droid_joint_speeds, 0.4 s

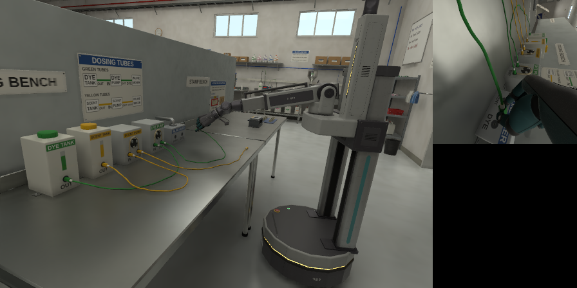R joints -1 77 117 30 -26 -101, 802 33 98, 64 -38 -66, 46 88 -6, 0, tips 15 39 121, 16 62 122, 7 32 69, -8 28 64, -17 31 56. Torso joints 682. Base. Camera 552 1543 443, 8 -96 -27, -99 -10 6

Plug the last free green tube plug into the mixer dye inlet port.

[0.19, -0.04, 0.105, 0.97, -0.28, -1.18, 1.00, 0.000, 0.000, 0.000, 0.000, 0.000, 0.000, 0.000, 0.000, 0.000, 0.000, 0.000, 0.000, 0.000, 0.000, 0.000, 0.000, 0.000, 0.000, 0.000]
